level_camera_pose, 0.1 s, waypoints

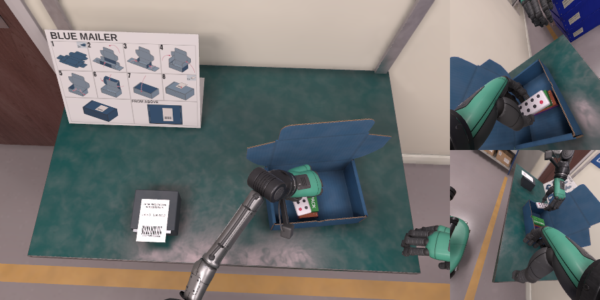R 468 916 126, 1 100 -1, -92 1 40, 69, tips 15 4 125, 21 89 126, 4 89 125, -13 89 121, -27 92 108. L 194 933 287, 3 99 13, -97 6 -24, 33, tips 13 -18 125, 21 -65 125, 5 -65 125, -13 -65 121, -28 -62 109. Base. Camera 1848, 0 91 40, 100 0 0
R617729281501600499408501540069t500500500i500500500m500500500r500500500l500500500 L548733322503599513403506476033t500500500i500500500m500500500r500500500l500500500 B500500500

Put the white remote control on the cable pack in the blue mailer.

L552735325502600503401502485018t499480496i499509497m499505498r500503499
